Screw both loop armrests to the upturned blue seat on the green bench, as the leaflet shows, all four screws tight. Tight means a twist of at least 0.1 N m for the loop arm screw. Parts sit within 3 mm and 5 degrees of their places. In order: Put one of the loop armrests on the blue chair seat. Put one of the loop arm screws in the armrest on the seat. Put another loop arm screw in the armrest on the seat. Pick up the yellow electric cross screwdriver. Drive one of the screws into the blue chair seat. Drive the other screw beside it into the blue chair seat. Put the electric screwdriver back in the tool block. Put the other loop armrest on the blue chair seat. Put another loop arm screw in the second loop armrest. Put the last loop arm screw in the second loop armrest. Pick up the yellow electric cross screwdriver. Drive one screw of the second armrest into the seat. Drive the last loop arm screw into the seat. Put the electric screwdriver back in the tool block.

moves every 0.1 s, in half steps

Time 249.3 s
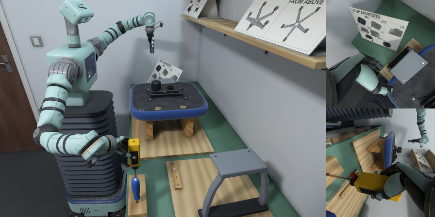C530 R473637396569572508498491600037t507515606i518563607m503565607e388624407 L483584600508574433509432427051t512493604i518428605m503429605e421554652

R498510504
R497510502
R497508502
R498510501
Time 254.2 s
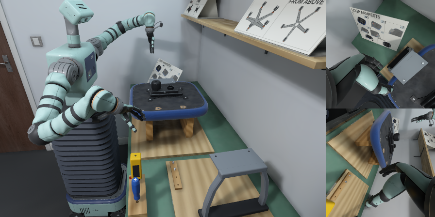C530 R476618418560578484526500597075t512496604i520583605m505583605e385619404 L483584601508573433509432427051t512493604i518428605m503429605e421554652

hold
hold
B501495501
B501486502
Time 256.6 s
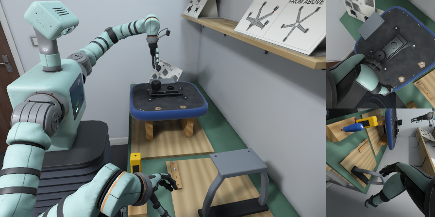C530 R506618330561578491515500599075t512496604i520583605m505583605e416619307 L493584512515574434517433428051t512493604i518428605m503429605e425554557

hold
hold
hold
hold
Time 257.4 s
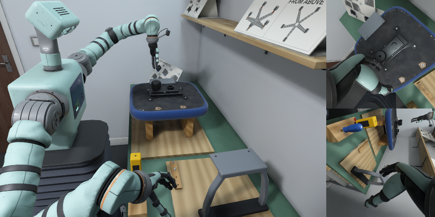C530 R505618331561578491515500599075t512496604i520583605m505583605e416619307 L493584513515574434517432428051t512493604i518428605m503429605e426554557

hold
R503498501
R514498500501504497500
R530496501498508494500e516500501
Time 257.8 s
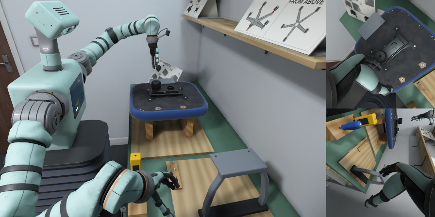C530 R508618331562578490517500599075t512496604i520583605m505583605e418620307 L492584512515574434517432428051t512493604i518428605m503429605e426554557

R547496502498512489500e526496502
R564494502497516485500e534496503
R580492503494518480500e542494505
R593486504489518474500e549492508
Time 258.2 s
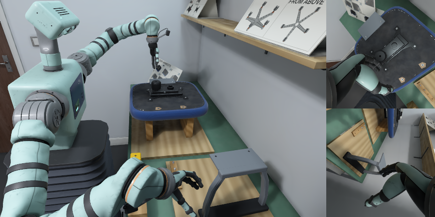C530 R525617331569569479529501596075t512496604i520583605m505583605e425618308 L493584513515574434517432428051t512493604i518428605m503429605e426554557

R603476505485520467500e556488510
R611464506479518459500e560484513
R612448511473514450500e563480515
R608432520468510442500e563474515
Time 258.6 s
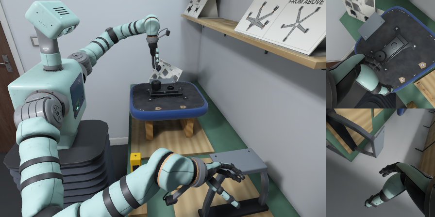C530 R551607332583539460541505591075t513496604i520583605m505583605e439614310 L493584512515574434517432428051t512493604i518428605m503429605e426554557

R602416532459502436500e565468516
R589402548452492433500e564462519
R571394568445482431500e560456520
R551398589437472429500e555450520
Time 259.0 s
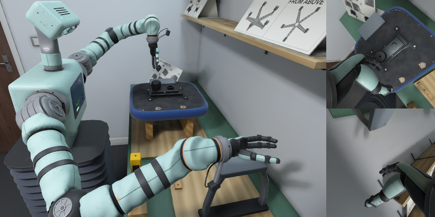C530 R570585344591479464540519590075t513496604i520583605m505583605e453605314 L493584513515574434517432428051t512493604i518428605m503429605e426554557

R531412605429464435500e550446519
R511434616423456444500e544442518
R495466613418450454500e537438516
R486498599414448467500e533436516
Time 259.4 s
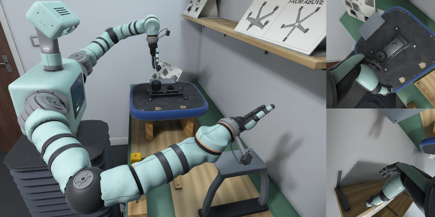C530 R572573371576439521525558578075t513496604i520583605m505583605e462593318 L493584513515574434517432428051t512493604i518428605m503429605e426554557

R480528577413452479500e525438515
R478550546416456490500e520440515
R477562513418462500500e517442515
R479566483421472508500e513446513
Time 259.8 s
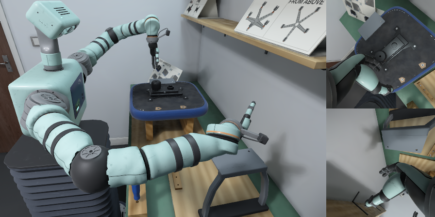C530 R568584381560460570512590541075t513496604i520583605m505583605e467580320 L493584513515574434517432428051t512493604i518428605m503429605e425554557

R480562460427480514500e507454510
R481552448436488517500e510460510
R485540440446494517500
R488528443457498515500
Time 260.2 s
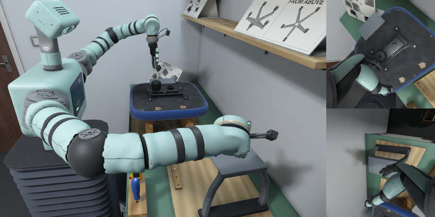C530 R564599368553509584498600490075t513496604i520583605m505583605e467571321 L493584513515574434517432428051t512493604i518428605m503429605e425554557

R487520453467500513500
R489510466478500510500
R494502480487500506500
hold
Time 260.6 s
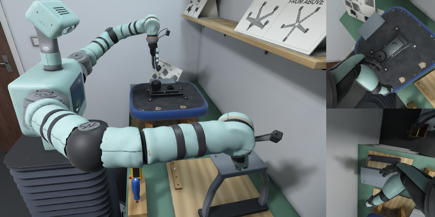C530 R562602361552524582492597476075t513496604i520583605m505583605e467567322 L493584513515574434517432428051t512493604i518428605m503429605e425554557

hold
hold
R496522501t500504500i500496500m500497500
R494550499t500505500i500495500m500495500
R495572496t500505500i500495500m500495500
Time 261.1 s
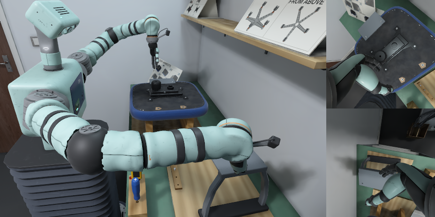C530 R562608361552524582492597476069t513499605i520580605m505581605e467570322 L492584513515574434517432428051t512493604i518428605m503429605e425554557

R495586496t500505500i500495500m500495500
R495588496t500503500i500498500m500499500
R496580498t500512501i500494501m500494500
R499562506t500503500i500499500m500499500
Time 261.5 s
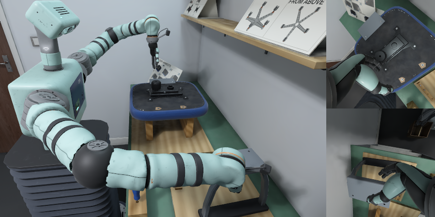C530 R562627361552524582492597476059t513504605i520575605m505577605e468579322 L493584512515574434517432428051t512493604i518428605m503429605e425554557

R503540515t500509500i500495500m500495500
R507522522t500496499i500501499m501500500
R513510525m501500500
R514506527m500501500
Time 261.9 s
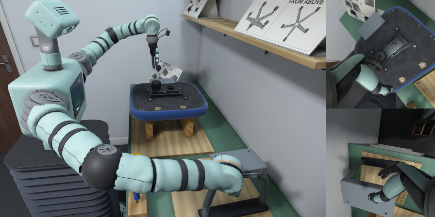C530 R564634365552524582492597476054t513507604i520573605m506574605e471583325 L493584513515574434517432428051t512493604i518428605m503429605e425554557

R514504527
R514504527
R512504528
R511502526
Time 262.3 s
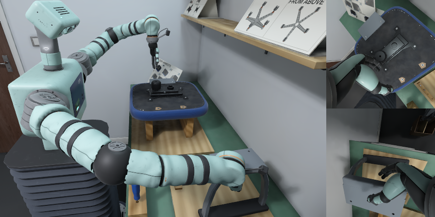C530 R567636371551524582492597476058t513504604i520574605m505574605e474585330 L493584513515574434517432428051t512493604i518428605m503429605e425554557

R511500524
R506500515499500498500
hold
hold
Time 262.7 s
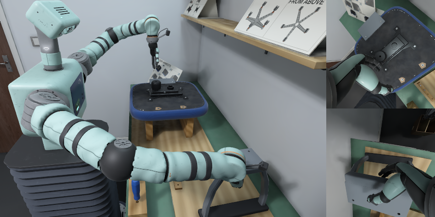C530 R569637374552525582493597476058t513504604i520574605m505574605e476586333 L493584513515574434517432428051t512493604i518428605m503429605e425554557

hold
R497496499
Rt500509500i498493500m498493500
Rt500520500i499490501m498490501
Rt499521500i500491501m498489500
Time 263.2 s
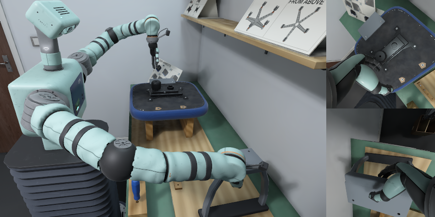C530 R569637374552525582493597476039t512516605i518567605m504567606e476586333 L493584513515574434517432428051t512493604i518428605m503429605e425554557

Rt501526495i501485498m500486496
Rt503525493i500485497m500486495
Rt504525491i499486497m500486495
Rt504524490i499486496m500487494
Rt503525490
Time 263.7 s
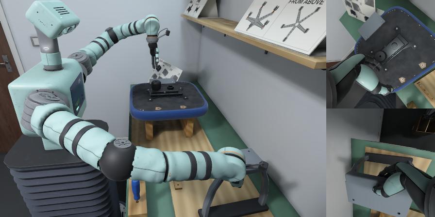C530 R569636374552524582493597476018t513528604i519559605m503558603e476586333 L492584513515574434517432428051t512493604i518428605m503429605e425554557

Rt503525489m501487494
hold
hold
R497482499501500502500t502525489
R498466501
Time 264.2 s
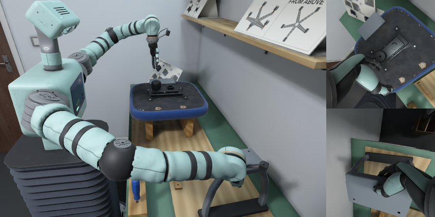C530 R569635374552524582492597477018t513529603i520559605m503559603e476585332 L493584513515574434517432428051t512493604i518428605m503429605e425554557

R497452507503500501500
R492446513
R490448524503502501500
R488454535
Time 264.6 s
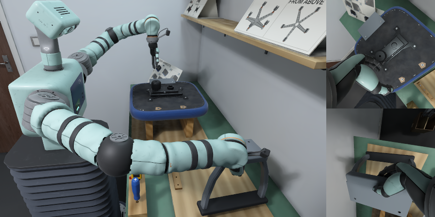C530 R569626377552523582491597478018t513529604i520559605m503559603e476580331 L493584512515574434517432428051t512493604i518428605m503429605e425554557

R484460547502500499500
R480466555502500499500
R481476550
R486482536
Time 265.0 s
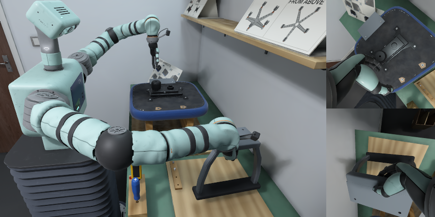C530 R566620389553522582491597479018t512529604i520559605m503559603e475576331 L493584513515574434517432428051t512493604i518428605m503429605e425554557

R491490518
R493494505500500500500
hold
hold
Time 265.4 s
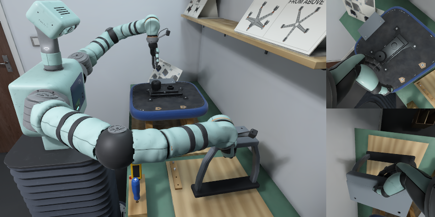C530 R565620390553522582491597479018t512529604i520559605m503559603e476575331 L493584513515574434517432428051t512493604i518428605m503429605e425554557

hold
hold
hold
hold
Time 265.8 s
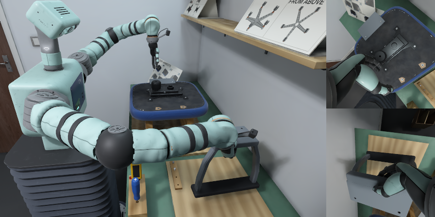C530 R565620390553522582491597479018t512529604i520559605m503559603e476575331 L493584513515574434517432428051t512493604i518428605m503429605e425554557

hold
B499503498
B496511493
R494492502 B493523487
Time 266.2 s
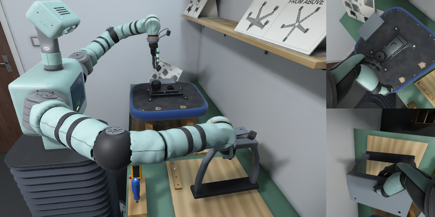C530 R563620390554522581491598480018t512529604i520559605m503559603e474575333 L493584513514574434516433428051t512493604i518428605m503429605e425554559

B490535481
B487545475
B485552471
B484557468
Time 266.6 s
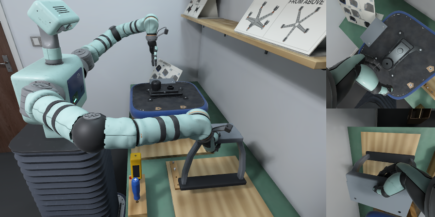C530 R550619398560522577489597480018t512529604i520559605m504559603e458575345 L490584527509574433510432427051t512493604i518428605m503429605e426554575

B483559466
B483558467
B484555469
B486549472
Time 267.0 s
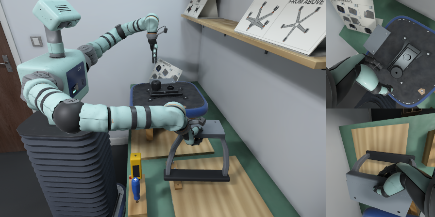C530 R537620405567522571487597481018t512529604i520559605m503559603e439575364 L489584539503574432503432426051t512493604i518428605m503429605e431554595

B489540477
B491530483
B494519489
hold
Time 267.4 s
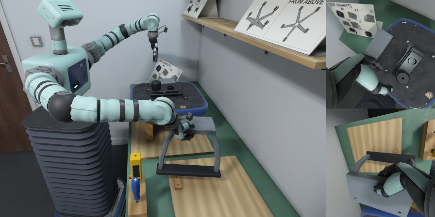C530 R530619411571523567486597482018t512529604i520559605m503559603e429576374 L489584548499573432499432427051t512493604i518428605m503429605e435554605

hold
hold
hold
hold
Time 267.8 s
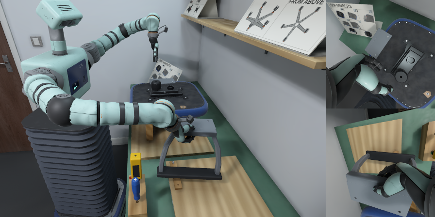C530 R530620409571522567486597482018t512529604i520559605m504559603e429575374 L489584545499574433499433426051t512493604i518428605m503429605e435554606

hold
hold
hold
hold
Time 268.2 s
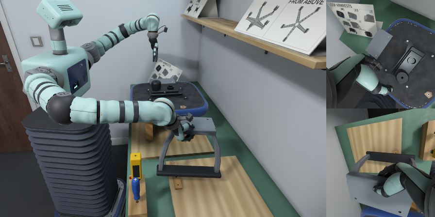C530 R530620410571522567486597482018t512529604i520559605m504559603e429575374 L489584547499574432499432426051t512493604i518428605m503429605e434554606

R484496519500498500500
R466494543501494497500
R451494563501490497500
R443496576501488497500
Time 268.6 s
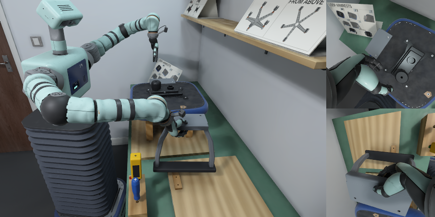C530 R522620421568521571489598481018t512529603i520559605m504559603e426574372 L489584546499574432499432426051t512493604i518428605m503429605e434554606

R440496582502488496500
R439498585502488496500
R443502587501488497500
R447508589501490497500
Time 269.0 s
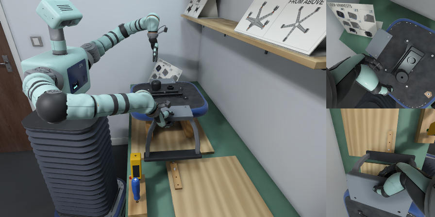C530 R510621440562519576493598482018t512529604i520559605m503559603e425572371 L489584546499574432499432426051t512493604i518428605m503429605e435554606

R457516593501492497500
R468524592
R478528581
R486528565
